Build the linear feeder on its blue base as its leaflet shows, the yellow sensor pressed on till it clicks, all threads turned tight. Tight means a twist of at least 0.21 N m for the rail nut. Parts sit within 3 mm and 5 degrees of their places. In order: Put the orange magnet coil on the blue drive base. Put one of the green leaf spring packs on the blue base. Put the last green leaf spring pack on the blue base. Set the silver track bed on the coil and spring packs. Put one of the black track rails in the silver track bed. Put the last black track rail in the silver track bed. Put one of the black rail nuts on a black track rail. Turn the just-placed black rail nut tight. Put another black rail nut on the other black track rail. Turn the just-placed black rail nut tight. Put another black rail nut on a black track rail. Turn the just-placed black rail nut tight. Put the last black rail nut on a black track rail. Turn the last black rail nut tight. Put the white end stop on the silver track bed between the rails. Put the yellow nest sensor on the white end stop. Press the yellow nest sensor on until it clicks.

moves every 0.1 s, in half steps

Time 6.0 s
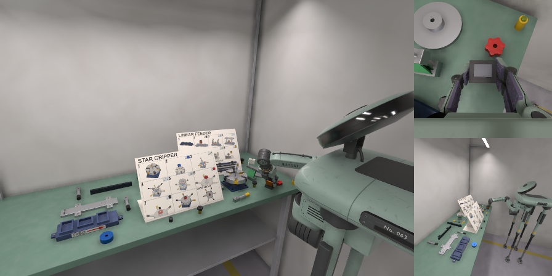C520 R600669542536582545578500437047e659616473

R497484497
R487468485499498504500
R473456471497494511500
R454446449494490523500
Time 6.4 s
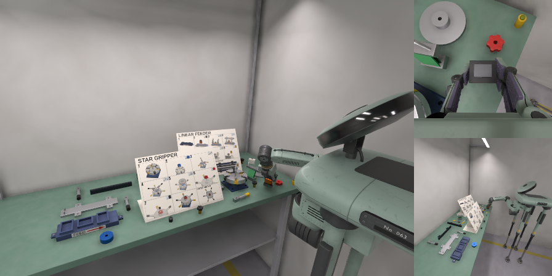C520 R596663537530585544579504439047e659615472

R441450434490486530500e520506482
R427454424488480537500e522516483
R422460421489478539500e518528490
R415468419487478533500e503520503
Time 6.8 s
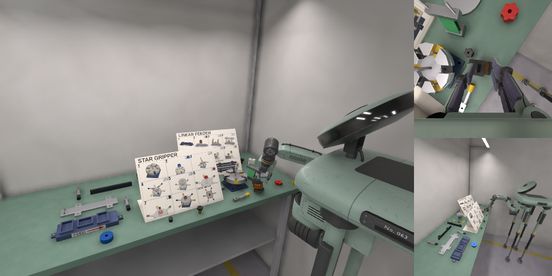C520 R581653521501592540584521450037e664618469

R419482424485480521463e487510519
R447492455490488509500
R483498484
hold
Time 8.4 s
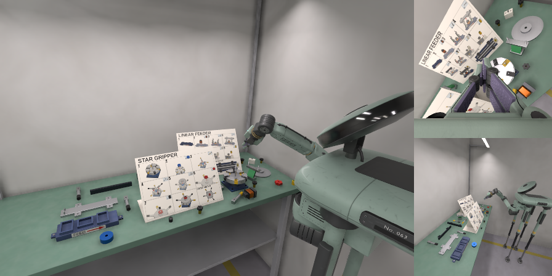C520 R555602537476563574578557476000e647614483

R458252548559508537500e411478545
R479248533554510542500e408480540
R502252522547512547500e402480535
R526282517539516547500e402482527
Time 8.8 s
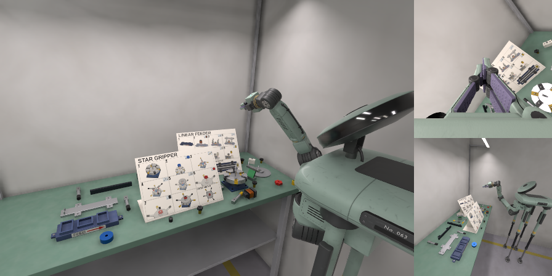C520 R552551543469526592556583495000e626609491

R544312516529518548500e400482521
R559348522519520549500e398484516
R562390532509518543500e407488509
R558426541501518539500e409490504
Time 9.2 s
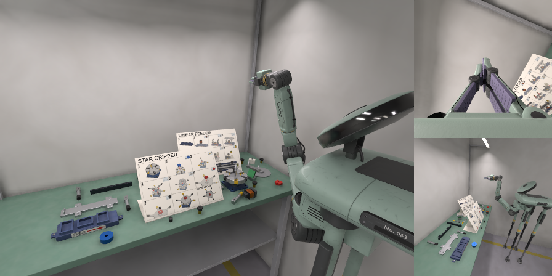C520 R564522549476509597526597498000e606604494

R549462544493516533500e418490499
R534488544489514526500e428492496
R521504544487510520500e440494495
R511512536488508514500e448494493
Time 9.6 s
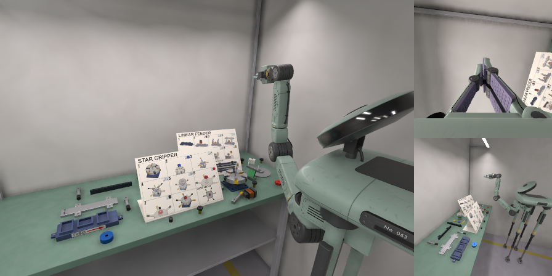C520 R570519557480513597509599489000e590601493

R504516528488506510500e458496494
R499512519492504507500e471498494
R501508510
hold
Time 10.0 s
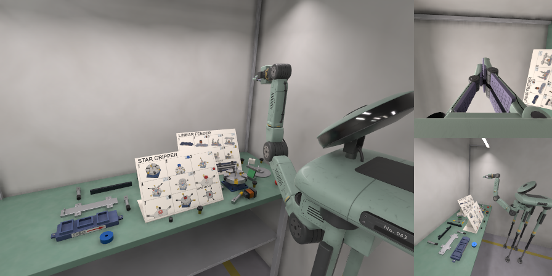C520 R571522561482518597504598482000e584601492

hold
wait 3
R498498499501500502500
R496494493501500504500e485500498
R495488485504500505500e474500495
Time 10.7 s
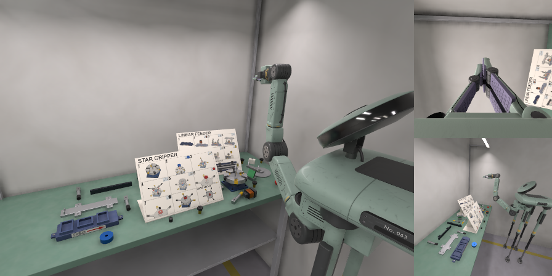C520 R570522561482517597502598483000e583601492

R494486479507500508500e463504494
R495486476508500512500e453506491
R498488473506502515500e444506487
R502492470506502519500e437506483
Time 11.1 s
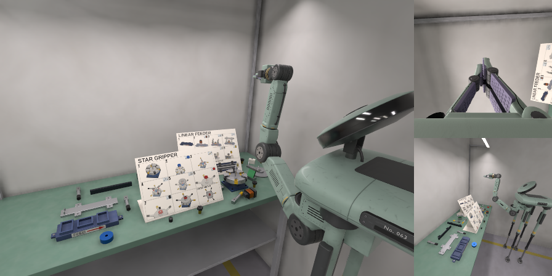C520 R570519556481511598494599488000e573602490

R507502473502504522500e431506479
R512518478499504523500e421508471
R516536483493506525500e416508464
R518560490487506527500e414510457
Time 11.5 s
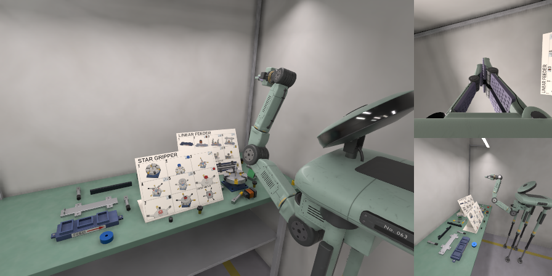C520 R572522551481508598477596488000e557604485

R514584498481506527500e414512450
R507610502472508525500e414512442
R499636502465508523500e413512432
R487658500458506519500e418512426
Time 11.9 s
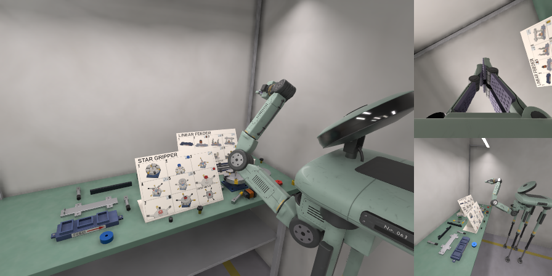C520 R574544551482521596459587473000e539607473

R474676495452502514500e422512421
R464684484448502509500e432510418
R455694467445500504500e437514414
R451692454446498499500e446514416
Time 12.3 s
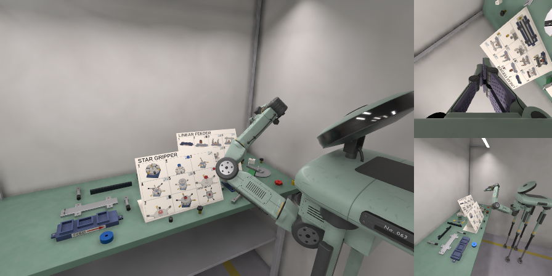C520 R567583548480551583452569446000e524610456

R451682441446496495500e455510419
R454668430447494491500e463510423
R458650423451492489500e471508431
R468626426457492488500e477506438
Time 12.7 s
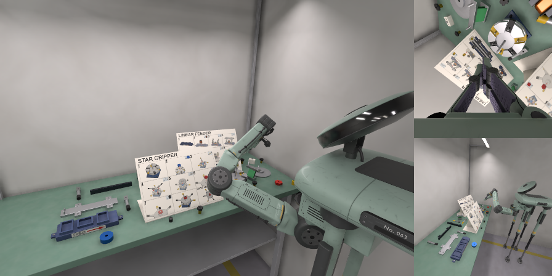C520 R557619534479578559458547423000e515613439

R475604430463494488500e482508447
R482584439469494488500e487506456
R488562451476494490500e490506467
R493536469486496494500e496502480
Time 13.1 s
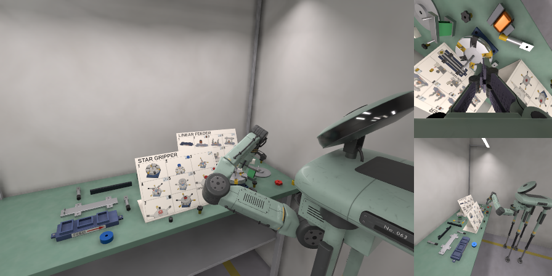C520 R553638521484590540464532412000e512615429

R495518483
R498504494
R500500500498500501500
hold
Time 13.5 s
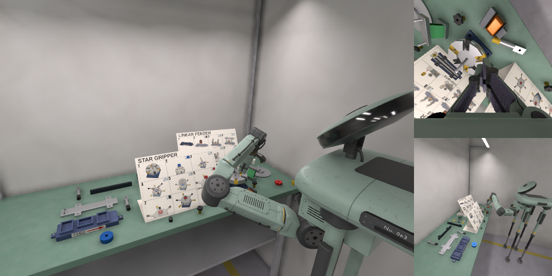C520 R552640519485592537466530411000e511615428

hold
R506506498500494492540
R513514496501488483540
R523522493502478466540
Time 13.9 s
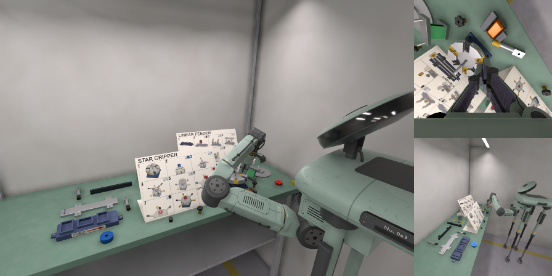C520 R554641518488593536471531410001e511617428

R529528491500470450540
R531530493496466438540e485566484
R530530495493462433540
R528526496490462432540
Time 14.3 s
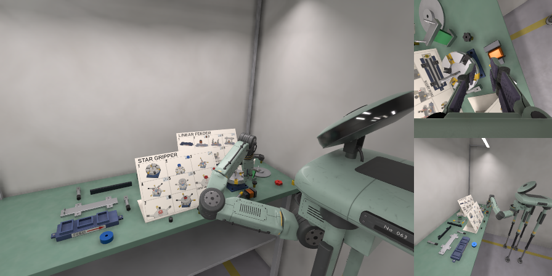C520 R560647517518592534508534406034e508630425

R526528496485464429538
R520534498483468434500
R515538500482472445500
R510534499486478458500e504558480
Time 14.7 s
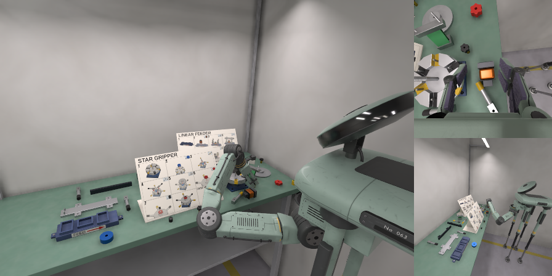C520 R565654516551579533542510410070e507648421

R506524498490486474500
R504514499495494489500
hold
hold
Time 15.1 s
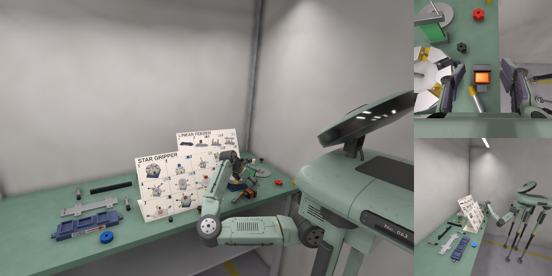C520 R565658516558574532549500413072e508653419

R500498500500500500500
hold
hold
hold
R498508501500500500490
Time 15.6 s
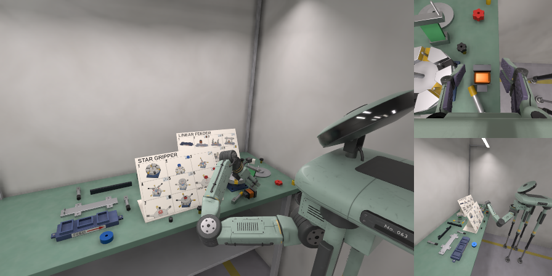C520 R565658516558574532549500413072e508653419

R498516501
R499528498500498500500
R499536498
R499542498
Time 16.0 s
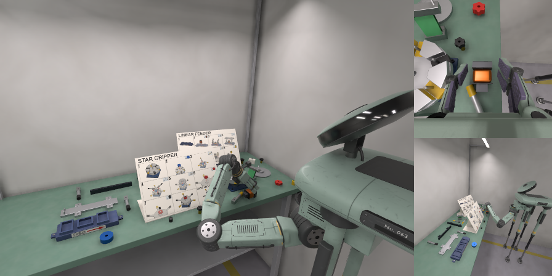C520 R565664516558574533550500413062e508657417

R500544500
R498540501
R498530501502500501500
R500522500
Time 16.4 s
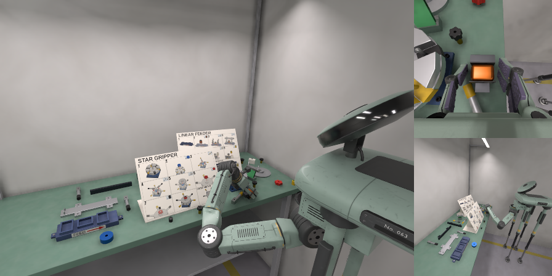C520 R565672516558574534550501413062e509662415

R500512500500500500500
hold
R500502500
hold
R500500500500500500460
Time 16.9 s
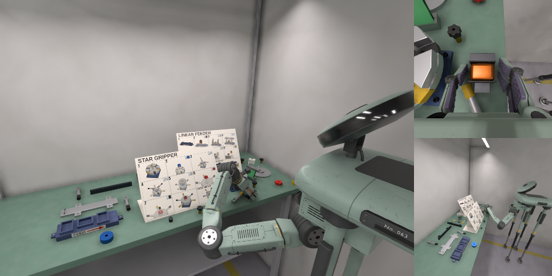C520 R565673516558574533549500413062e510663415

R500500500500500500460
R500500500500500500460
R500500500500500500460
R500500500500500500460
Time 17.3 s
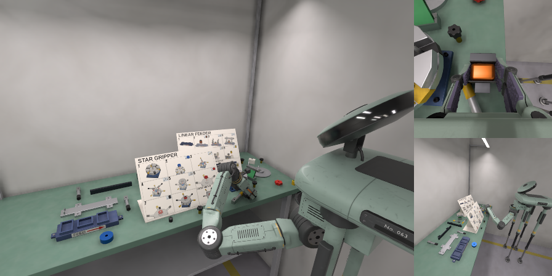C520 R565673516558574533550500413048e510663415

R500500500500500500490
R500500500500500500490
R500500500500500500490
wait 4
R500492500e496488499
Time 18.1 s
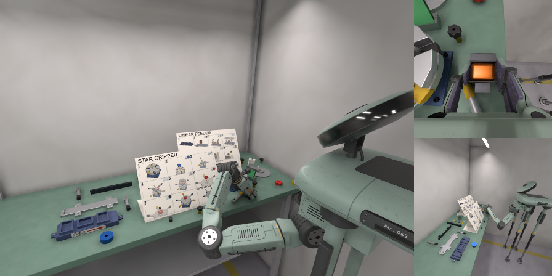C520 R565673516558574533550500413048e510663415

R502484501
R505466503501500504500
R509454503503502510500
R515448508507506525500
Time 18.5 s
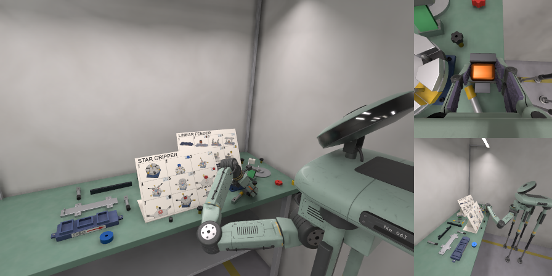C520 R566667517555576533549503413048e508658417

R523448514512512540500
R530454516515518556500
R532462516515522566500
R531470514514528567500e516386560
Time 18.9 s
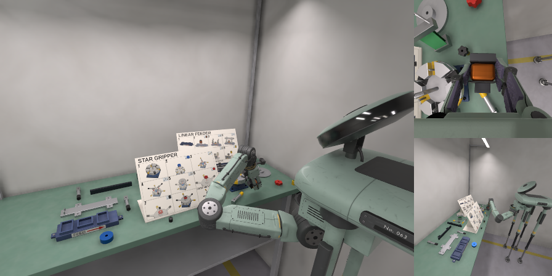C520 R572659520527589536532527409048e508637428

R534474515514536567500e525394562
R538482516510544562500e531412564
R543488519507550558500e539424568
R546498522502552558500e544432570
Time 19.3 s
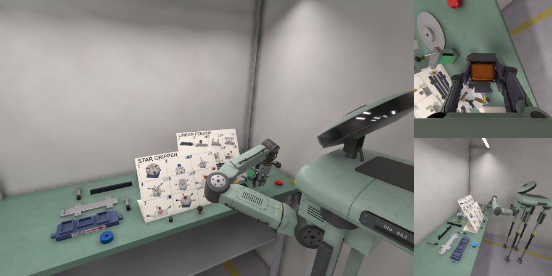C520 R580655524496591540487539409048e514617442

R547506526503550560500e553436572
R546514528502544564500e565446585
R540520528501534566500e577464598
R536528529499524567500e588468601
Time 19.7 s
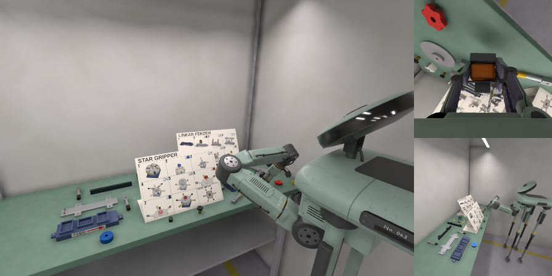C520 R589659529469583546444523421048e528606460

R532534530500518563500e596468592
R524534524502510548500e579478570
R515530514502504527500e553496547
R506524507500502513500e526504526
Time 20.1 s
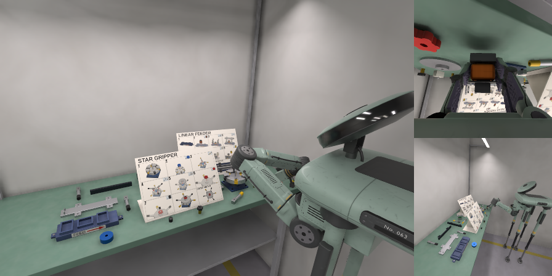C520 R594665534447568550432502426048e544602475

R501514502e511504509
hold
hold
hold
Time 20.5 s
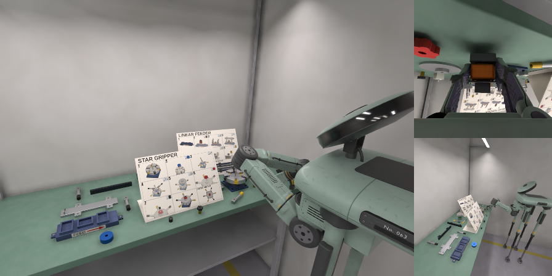C520 R594668535445567550432500427048e545603476

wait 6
R502500499502500501500
R502504499503500503500
R502508499504500505500
R502508499
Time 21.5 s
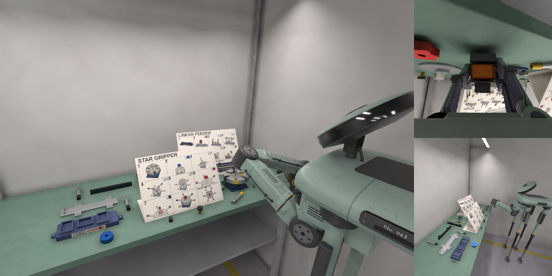C520 R595670535444565551432500427048e546604477

R501510498503500503500
R501508498
R502504499
R502502499
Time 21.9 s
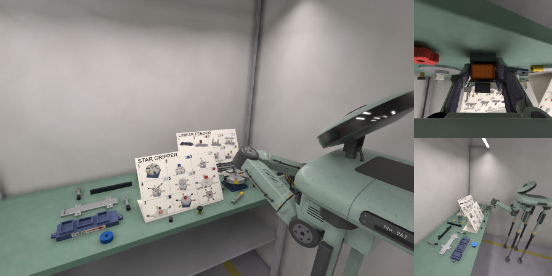C520 R595672535443564552432500427048e547605479

hold
R500504500500500500520
hold
hold
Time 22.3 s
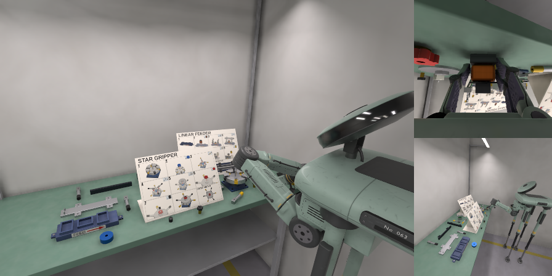C520 R595672535443564552432500427056e547605479

hold
R499500498
hold
hold
hold
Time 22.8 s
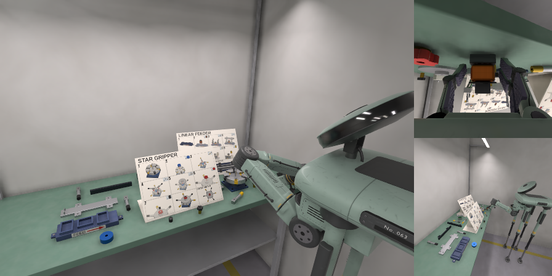C520 R595672535443564552432500427068e547605479

R503496497
R507490496
R512480490
R513470488
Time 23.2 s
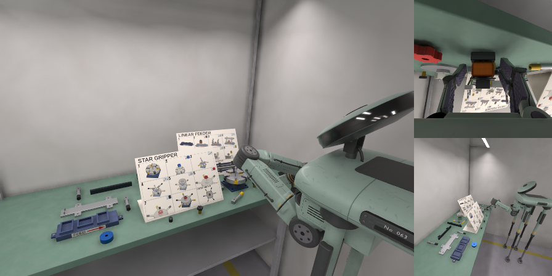C520 R597669533443564552432500427068e548604479

R513458488500502500500e505474490
R510450493497504503506e504468486
R506448500486512508500e503470482
R502452506475522516500e497478482
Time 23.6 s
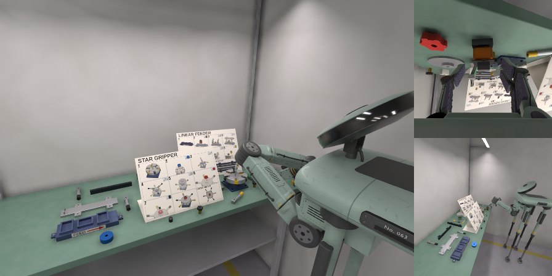C520 R598659532444565552428492432074e548598476

R498462509465536523500e485504492
R495474512456546528500e486506494
R495486510453552531500
R495488506453556531500
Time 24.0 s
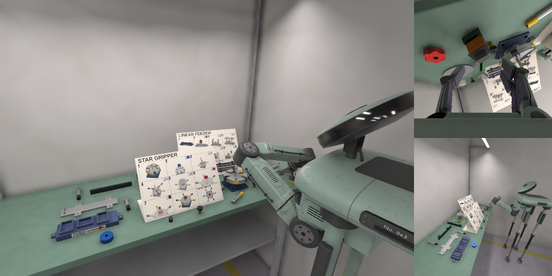C520 R598654534448570549415459467074e546598474

R497490503452556529500e482518497
R495490504452558529500e484522501
R494494502452560529500e488508493
R496494499454560528500
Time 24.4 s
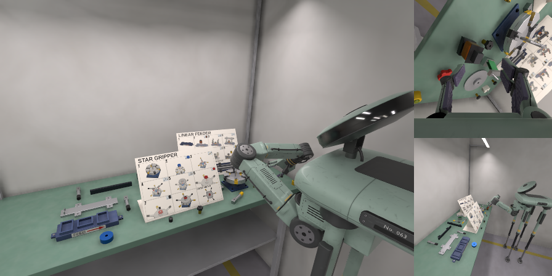C520 R597652535453576545423439521074e543600472

R496494499454560526500
R494496500455562524500
R494498500457564523500e490494486
R494496500459564523500
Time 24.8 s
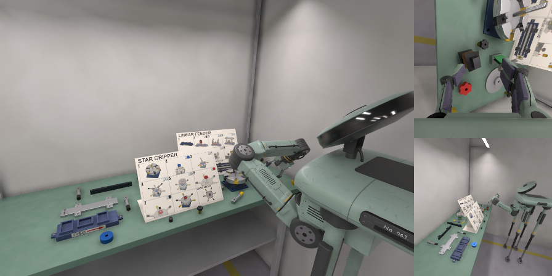C520 R595651535458581540456443569074e541599470

R496498499459566523500
R496500501461566522500
R493500504461568522500
R495498504462568520500e493504496
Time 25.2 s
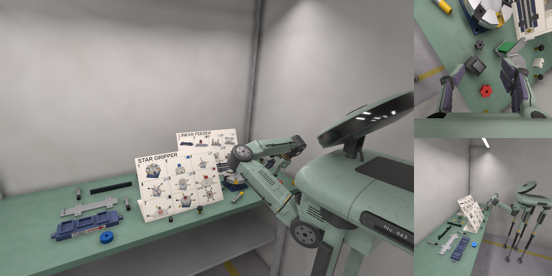C520 R594651535463586535505465593074e539600469

R495498506464568519500
R495496506468568518500
R495496506470566517500
R493496506474558516500e498502499
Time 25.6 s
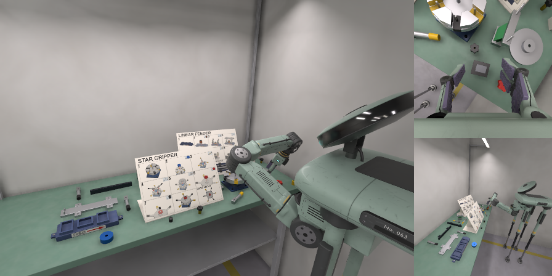C520 R593650536467589531553490584074e537602469

R497498505479544513500e499498498
R499498502488528508500
R498498501495514504500
hold
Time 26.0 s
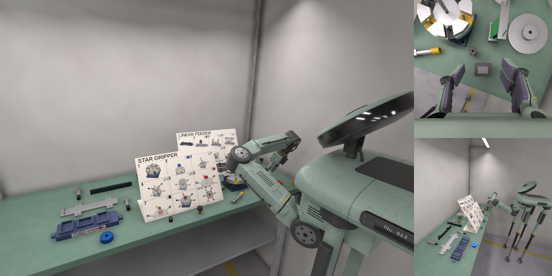C520 R593650537468590529568500573074e537602468

hold
R500500500500500500500
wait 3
R500508500500500500496
R501520502500500500490
R501536502
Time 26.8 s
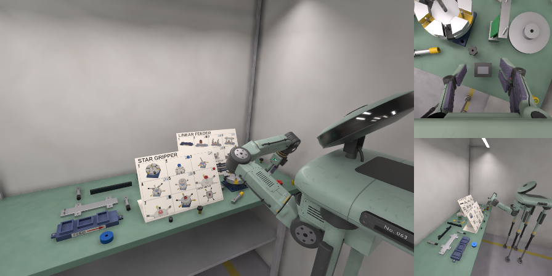C520 R593651537468590529568500573067e537603469

R500548500499498498500
R500554500
R500556500500500500496e495518506
R500548500
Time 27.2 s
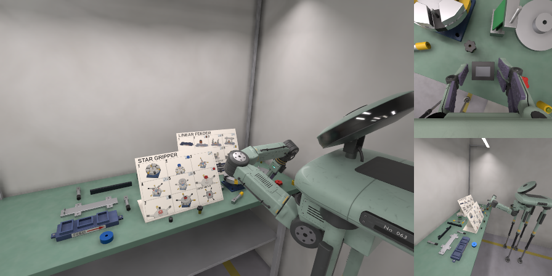C520 R593664537468590529567500574060e536608470

R500536500
R500524500
R500514500
hold
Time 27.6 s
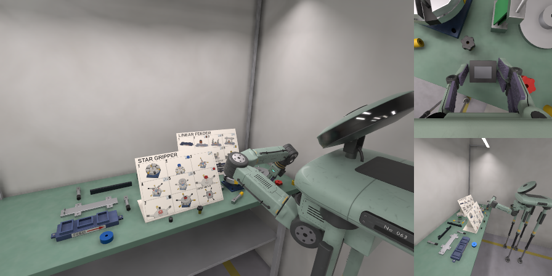C520 R593669537469590529567500574060e535610471

hold
hold
R500500500500500500460
R500500500500500500460
R500500500500500500460
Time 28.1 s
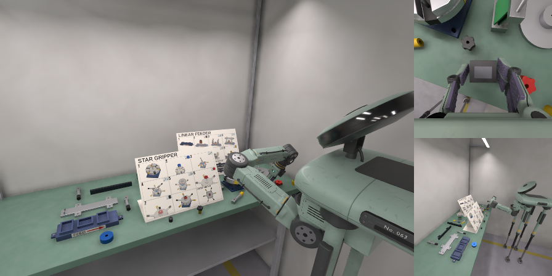C520 R593669537469590529567500574054e535610471

R500500500500500500460
R500500500500500500460
R500500500500500500490
R500500500500500500490
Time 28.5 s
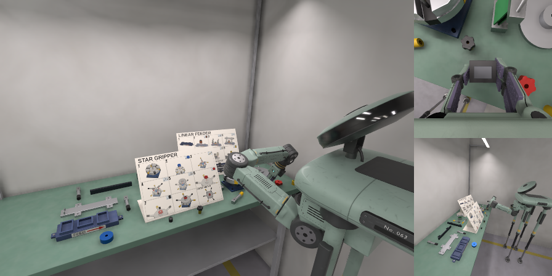C520 R593669537469590529567500574047e535610471

R500500500500500500490
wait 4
R500492500
R497484497499498498500
R487468485503492495500
R476456468507484489500
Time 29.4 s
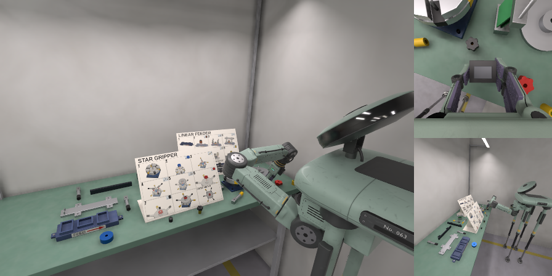C520 R591665535470591529565497576047e534610469

R460448443513474480500e444490425
R446450422516462470500e425502395
R435456413516452462500e422520377
R428462413515442460500e428532369
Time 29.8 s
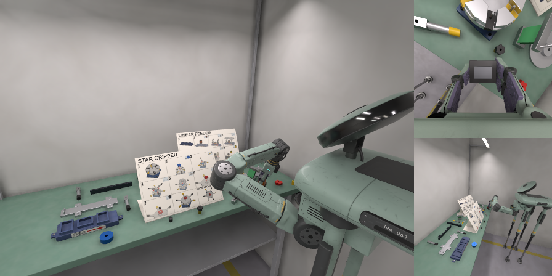C520 R579655519483593532537475590047e520611449

R427466415510436464500e446526374
R424468414507430467500e461520376
R423470416504424472500e474512383
R423474423502422479500e488500395
